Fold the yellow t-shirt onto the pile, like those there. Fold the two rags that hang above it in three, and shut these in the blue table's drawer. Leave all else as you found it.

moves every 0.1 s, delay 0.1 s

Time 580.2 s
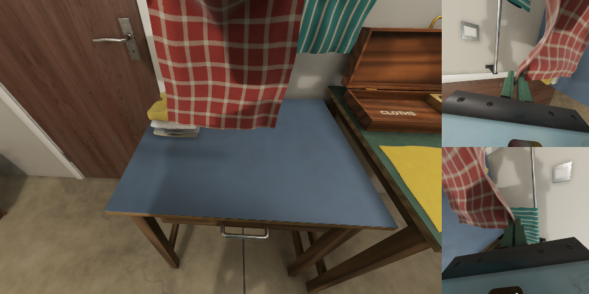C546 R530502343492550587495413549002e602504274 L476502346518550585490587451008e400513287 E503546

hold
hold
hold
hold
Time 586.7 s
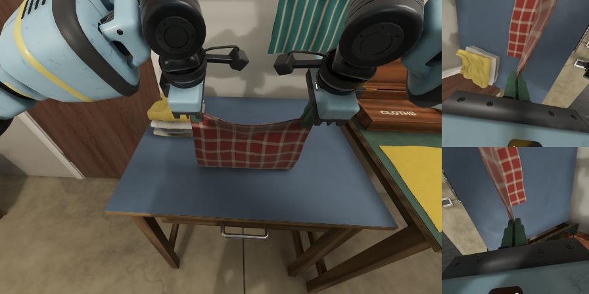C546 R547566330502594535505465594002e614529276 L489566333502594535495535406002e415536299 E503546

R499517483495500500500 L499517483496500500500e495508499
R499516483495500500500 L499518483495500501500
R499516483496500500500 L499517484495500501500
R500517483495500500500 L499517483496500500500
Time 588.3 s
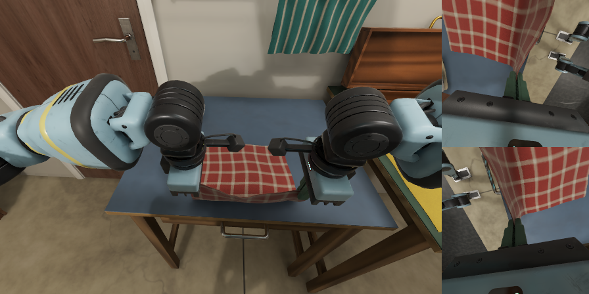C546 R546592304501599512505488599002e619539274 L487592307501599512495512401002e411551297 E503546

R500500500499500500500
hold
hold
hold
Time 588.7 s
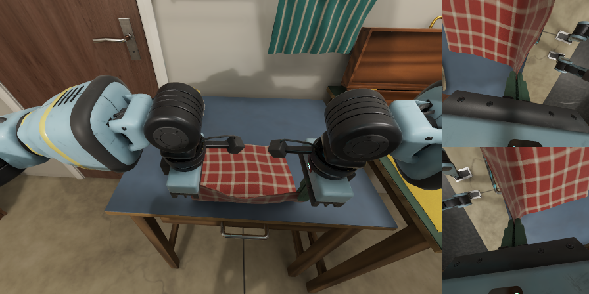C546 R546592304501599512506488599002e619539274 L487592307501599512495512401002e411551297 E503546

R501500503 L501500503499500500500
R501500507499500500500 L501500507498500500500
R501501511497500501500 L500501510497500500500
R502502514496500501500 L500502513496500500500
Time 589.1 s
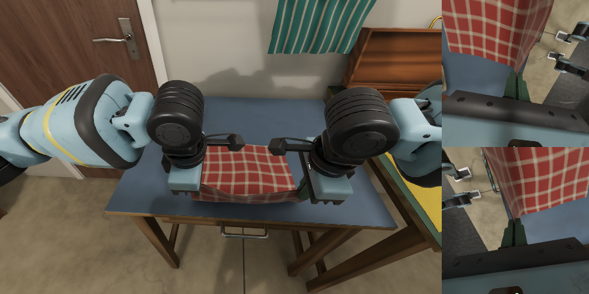C546 R546592306501599510505490599002e618540275 L488592309501599510495510401002e411551297 E503546

R502503516496500500500 L501503516495500501500
R502504517495500500500 L502504518494500501500
R503506518494500500500 L502505518494500500500
R503507518494500500500 L502506518494500500500e506499502
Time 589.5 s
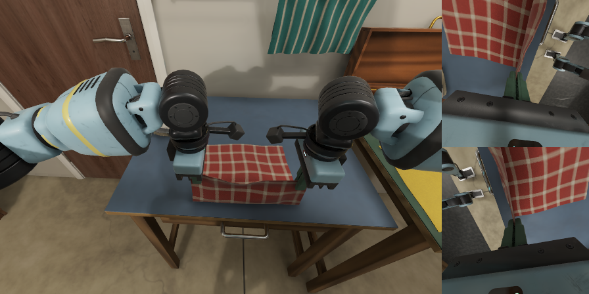C546 R547594314500600501505499600002e615541277 L488594317500600501494501400002e414552298 E503546

R503508517494500500500e491501507 L502509517493500500500
R502509516493500501500 L503510516493500500500
R502511516493500501500 L502511515494500500500
R502512515493500500500 L502512515494500501500
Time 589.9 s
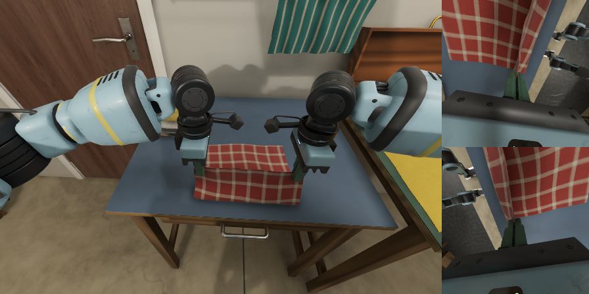C546 R548598320499600492505508600002e611543280 L489598323500600491494491401002e419553299 E503546

R501512514494500500500 L501513514493500501500
R500513513494500500500 L501514512493500500500
R501515511493500500500 L501515511493500500500
R501515510493500500500 L501516510494500500500
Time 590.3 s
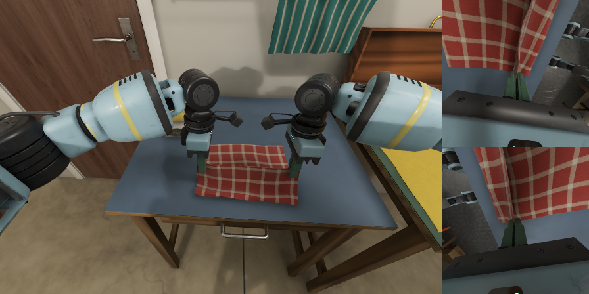C546 R549604326499598481505519598002e605547284 L490604329499598480494480402002e425556300 E503546

R501515509494500501500 L501515509494500500500
R500514507495500500500 L500513507495500500500
R500511505496500500500 L500510504496500500500
R499507503 L499508503
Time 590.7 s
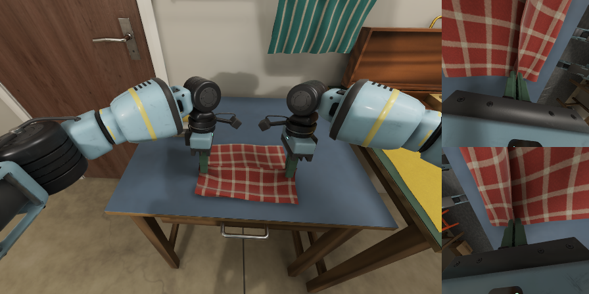C546 R549610330498596472505528596002e599550287 L490610333499596472494472404002e431558300 E503546

R500503502 L500504501499500501500
R500501500500500500500
hold
hold
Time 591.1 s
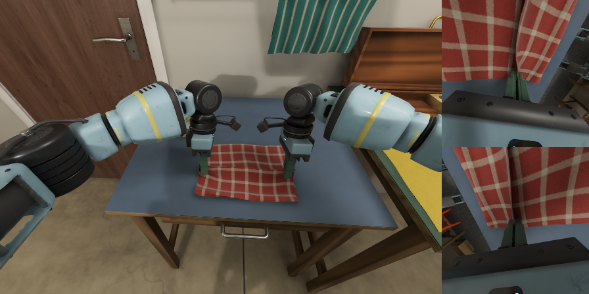C546 R549611330498596471505529596002e599551287 L490611333498595470495470405002e432559300 E503546

R500496499 L499496499
R500492498 L499492497
R500490496 L499490494500500499500
R500490494499500500500 L499490492
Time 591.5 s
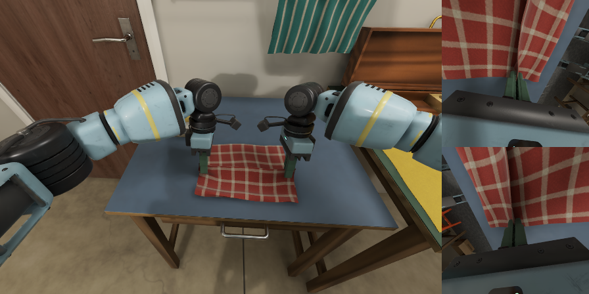C546 R549609330498596471505529596002e600550287 L490609332498595470495470405002e430558300 E503546

R500492494e503493499 L499492490
R499496493 L499496489501500500500
R499501493 L500501488
R500505493 L500505489
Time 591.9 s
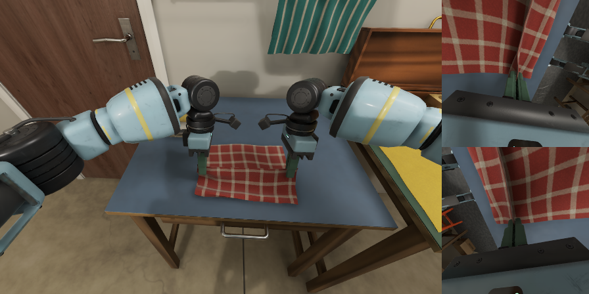C546 R549607327498596471505529595002e601549286 L489607328499596471495471404002e426558300 E503546

R500508497 L500508495
R500510502 L500510501
R500510505 L500510505
R500508505 L500508505
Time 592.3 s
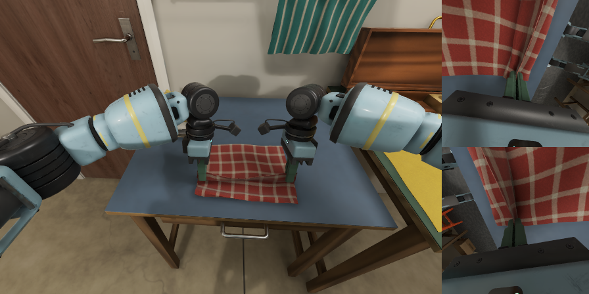C546 R549610326498595470505530595002e601551286 L489610327499596471495471404002e426561299 E503546

R500505503 L500505503
hold
R500500500500501499500
hold
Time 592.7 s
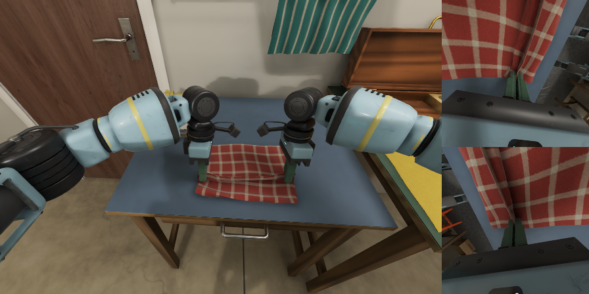C546 R549612327498595470505530595002e600551286 L489612328499596471494471404002e427561299 E503546

R500500500500500500500
R501499500 L500499500
R501496500501500500500 L500496500
R500493500502500500500 L500492500502500500500e497492502
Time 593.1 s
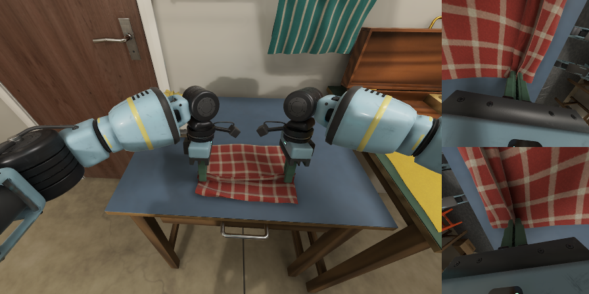C546 R549612327499596470506530595002e601551286 L489612328499596471495471404002e427561299 E503546

R500488499503500500500 L500488499504500500500
R500484497505500500500 L500484498504500500500
R500482495506500500500 L501482497505500500500
R500482494506500500500e512487494 L501482495506500500500
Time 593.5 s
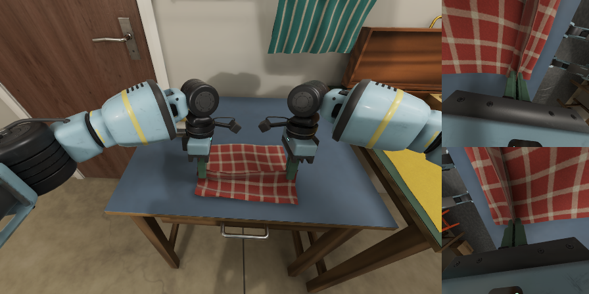C546 R549605326499597478506522597002e604547284 L490605327499597478494478403002e424556300 E503546

R500483493506499500500 L500483494506500499500
R500486491506499500500 L500486492506500499500
R500489489506500500500 L500488490506500500500
R500490486505500500500 L500490487506500500500
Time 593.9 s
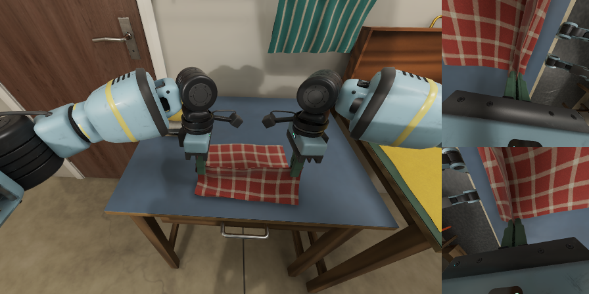C546 R549598323499599486505514599002e610543281 L490598324500599486494486401002e419553299 E503546

R500491483505500500500 L499491484506500500500
R499492481506500500500 L499492482505500500500
R499494480506500500500 L499493481505500500500
R499496480505500500500 L499496481505500500500
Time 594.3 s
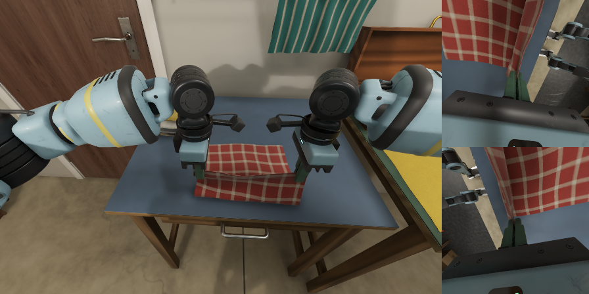C546 R549595315499600495505505600002e615541277 L489594316500600495494495400002e415552298 E503546

R499500480505500499500 L499501481505500500500e493497498
R499505480504500499500 L499505481505500500500
R499510479504500500500 L499509480504500500500
R499513479504500500500e508503493 L499513480504500499500
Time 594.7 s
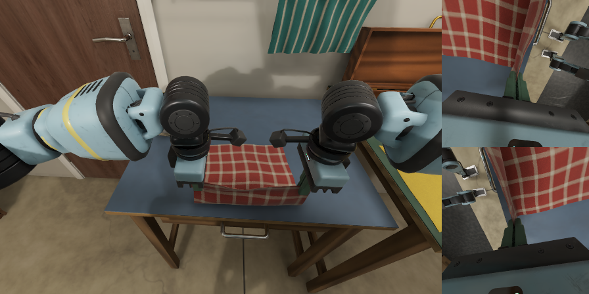C546 R548596305500600504505496600002e619542274 L489596307500600504494504400002e412553298 E503546

R500512483504500500500 L499512484504500499500
R499508490504500500500 L499509490503500500500
R500504499499500500500 L500504499499500500500
R501500507495500500500 L501499507495500500500
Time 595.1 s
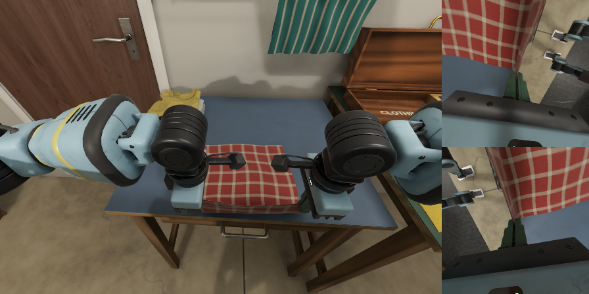C546 R548600300500600509505491599002e621543272 L488600302501600508495508400002e411555297 E503546

R501497516493500500500 L501497516493500501500
R500496522493500501500 L501496521493500501500
R500496523493500501500 L501497522493500500500
R501498521493500500500 L501499520493500500500
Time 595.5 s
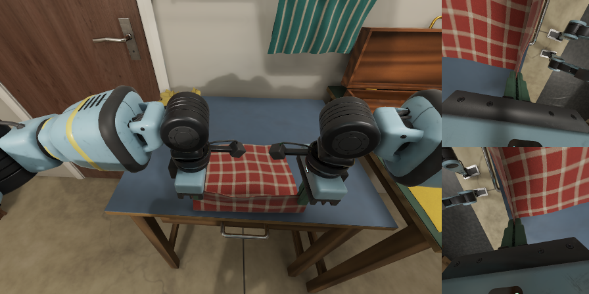C546 R548599308499600498505502600002e617543275 L489599309500600498495498400002e414554298 E503546

R501501520493500500500 L501501519493500500500
R501504520493500500500 L501504518493500500500
R501506519494500500500e486501510 L501506517494500500500
R501508518494500500500e487501509 L501508517494500501500
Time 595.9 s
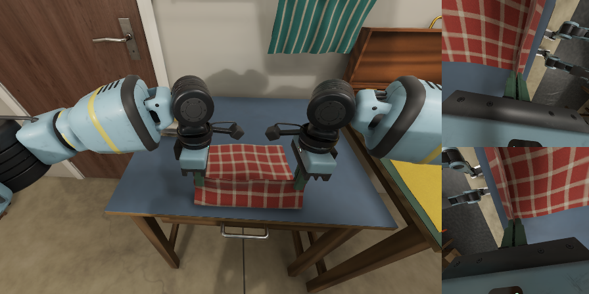C546 R549600316499599487505513599002e611544280 L489600318500599487495487401002e418555299 E503546

R501509516494500500500 L500509515494500501500
R501510515494500501500 L500510513494500500500
R500511514495500500500 L501511513495500500500
R500514512496500500500 L501514512496500500500
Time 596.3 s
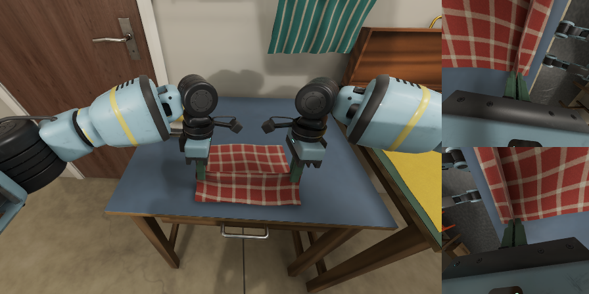C546 R549605324498597477505523597002e605547284 L490605325499597477495476403002e423557300 E503546

R500515510496500500500 L501515509496500500500
R501513508496500500500 L500514507496500500500
R500510506497500500500 L500511505497500500500
R500508504 L500507504
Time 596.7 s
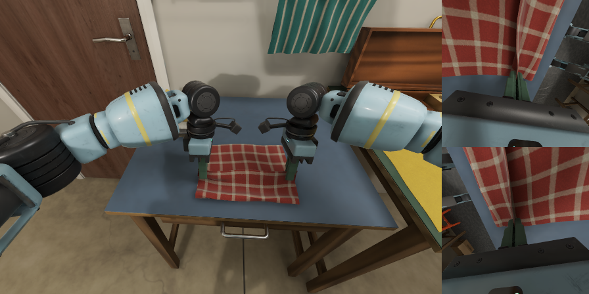C546 R549610328498596471505529596002e600550286 L490610328499596471495471404002e427560300 E503546

R500504502 L500504502
hold
hold
R500500500
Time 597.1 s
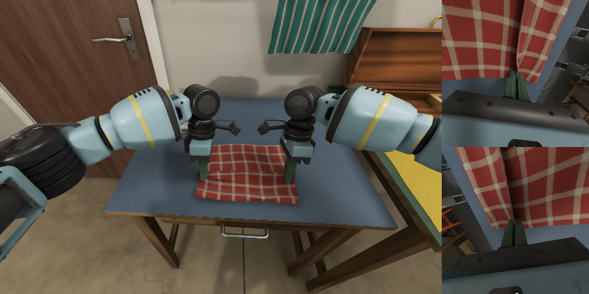C546 R549612328498596471505529595002e600551286 L490612329499596471495471405002e428560300 E503546

hold
R500500500500500500505 L500500500499500500505
R500499501 L500499501
R500499503499500500513 L500499503500500501512
R500498505 L500498505
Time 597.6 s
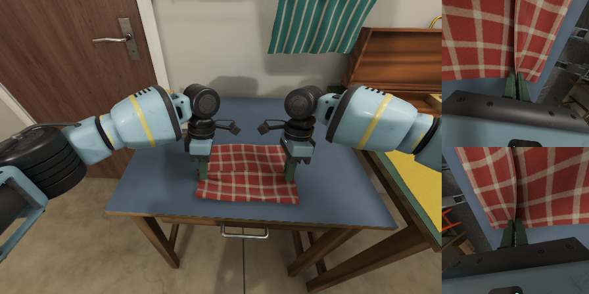C546 R549611329498595470505530595015e599551287 L490611329498595470495470405015e428560300 E503546

R500498507500500500510 L500497506500500500510
R500497507 L500497507
R500497507500500500505 L500498507500500500505
R500498505 L500498505
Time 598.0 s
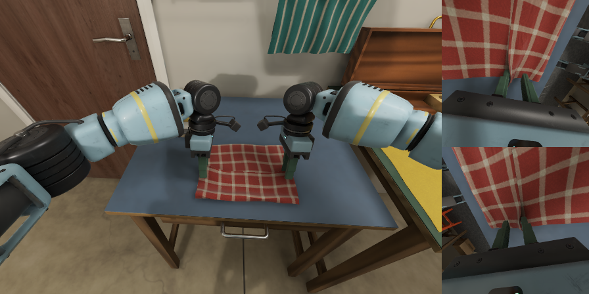C546 R549610332498595470505530595031e597550288 L490610332498595470495470405030e431559300 E503546

R500499504 L501498503
L501499502
L500500501
hold
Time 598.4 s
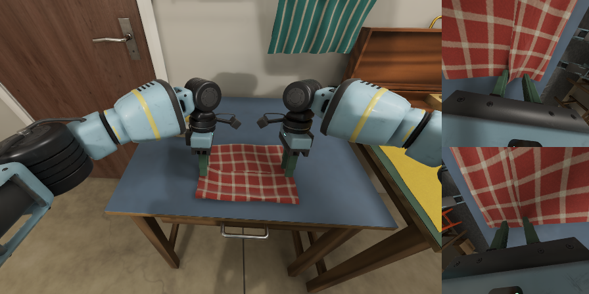C546 R549610333498595470505530595031e596550288 L490610333498595470495470405030e431558300 E503546

hold
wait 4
R501495504502500499500 L501496504502500500500
R501490509504500499500 L501491509504500500500
R500487514506500500500 L501487515506500500500e502487502
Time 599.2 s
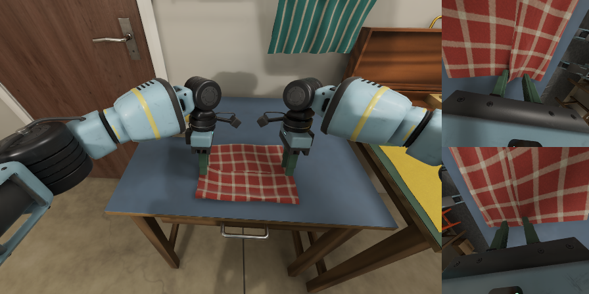C546 R550608335499596473505527596031e596549288 L490608335498596473495473404030e432557301 E503546

R501488518508500500500 L501488519508500499500e501487502
R501492521509500499500 L501493522508500499500e504490502
R501498522508500499500e494494502 L500498524508500500500
R501502524507500500500e492496503 L501501525508500500500
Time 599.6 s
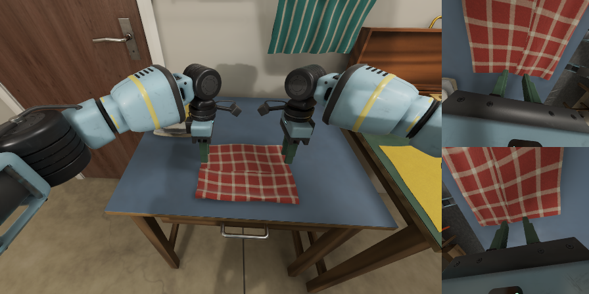C546 R550605344500599485506515599031e594546289 L490605345499599484495484401030e434552301 E503546

R501502525508500500500 L502502526508500500500
R501504525508500500500 L501505526508500500500
R502505526508500500500 L501505526508500499500
R501507522506500499500 L501506522506500499500
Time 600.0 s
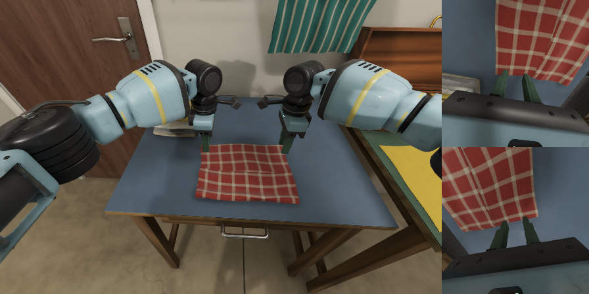C546 R551606355500600496506504600031e590546291 L491606356500600496495496400030e439551302 E503546

R500505516505500499500 L501505516504500500500
R500503508503500500500 L501503509503500500500
hold
L500500500
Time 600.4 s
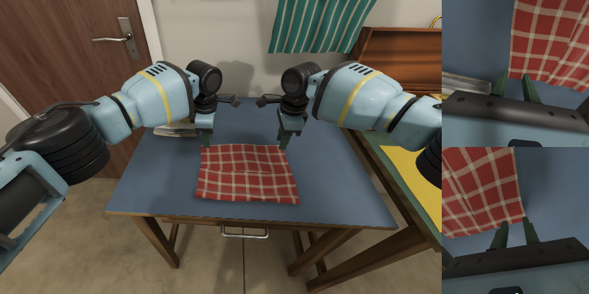C546 R551607359500600500506500600031e587547291 L492608360500600500495500400030e442552301 E503546

hold
L500501500
R500503501 L500504499
R499507501500500500503 L499507499500500500503
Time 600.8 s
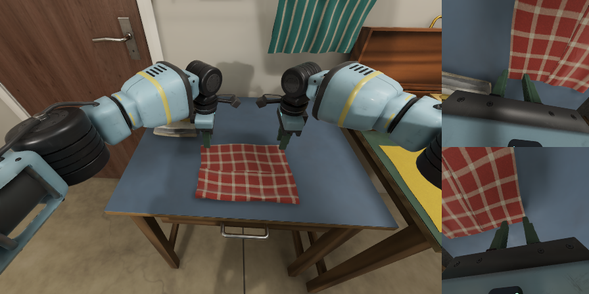C546 R551608359500600500506500600031e587547292 L492608360500600500495500400030e441552301 E503546

R498509501 L499508499
R498509501 L499509499
R498509501 L499509499
R498508501 L499508498
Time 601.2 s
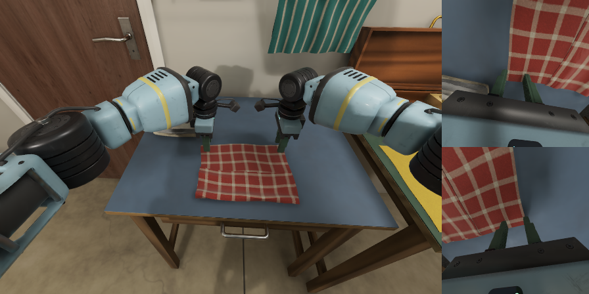C546 R550612360500600500506500600034e586549292 L491613360500600500495500400033e441554301 E503546

R499505500 L500504499
L500501500
R500500500 L500500500
hold
hold
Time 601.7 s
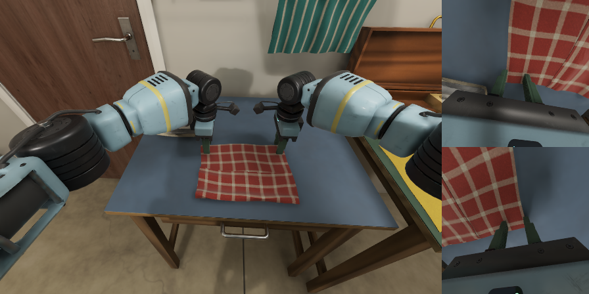C546 R550613360500600500506500600034e586550292 L491613360500600500495500400033e440555301 E503546

R500501500 L500501500
R500502500 L500502500
R500503500 L500503500
R500503500 L500503500
R500503500 L500503500
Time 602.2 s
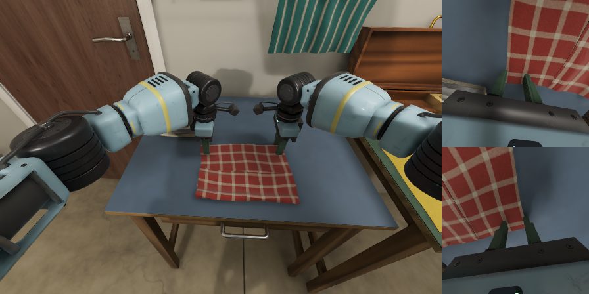C546 R550614360500600500506500600034e585551292 L491614360500600500495500400033e440556301 E503546

R500503500 L500503500
R500503500 L500503500
L500504500
R500504500499500500500
